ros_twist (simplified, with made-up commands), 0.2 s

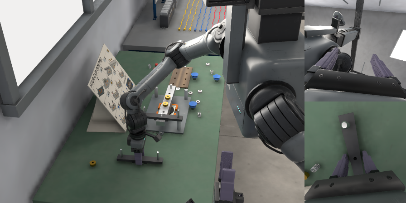R 392 -301 20, 0 0 -100, 21 98 0, 42. L 175 293 515, -10 -30 95, 20 93 32, 94. Base. Camera 378 992 1191, -3 -83 -56, -100 7 -4

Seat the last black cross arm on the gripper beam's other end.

right_twist: {linear: {x: 0.001, y: 0.002, z: -0.002}, angular: {x: 0.00, y: 0.00, z: 0.00}}
right_gripper: {position: 0.002}
left_twist: {linear: {x: 0.000, y: 0.000, z: 0.000}, angular: {x: 0.00, y: 0.00, z: 0.00}}
left_gripper: {position: 0.094}
cmd_vel: {linear: {x: 0.000, y: 0.000}, angular: {z: 0.00}}
